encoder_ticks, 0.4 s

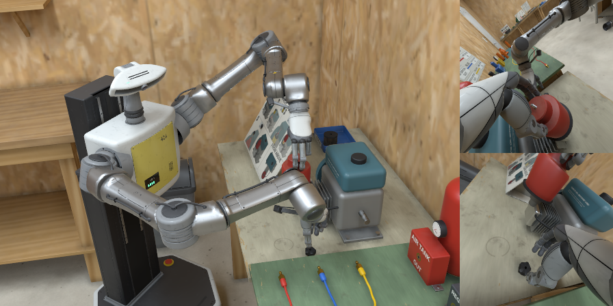R joints 86 34 -67 75 115 -68 -46, 696 13 70, 0 0 -100, -15 99 0, 45, tips 14 20 134, 26 81 135, 7 82 135, -11 44 72. L joints 118 75 -96 119 114 -47 9, 581 147 242, 0 0 -100, -57 82 0, 65, tips 12 -10 134, 26 -91 135, 7 -91 135, -11 -44 69. Torso joints 534. Base. Camera 1143 -1070 1045, -48 72 -50, 85 53 -5
3024,2440,1289,2896,3355,1271,1528,45,14,20,134,26,81,135,7,82,135,-11,44,72,3394,2906,958,3406,3345,1517,2156,65,12,-10,134,26,-91,135,7,-91,135,-11,-44,69,534,0,0,2048

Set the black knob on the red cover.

3006,2431,1286,2891,3342,1282,1519,46,13,21,134,25,81,135,7,82,135,-11,43,72,3410,2904,986,3377,3382,1475,2140,66,12,-10,134,26,-91,135,7,-91,135,-11,-44,71,534,0,0,2048
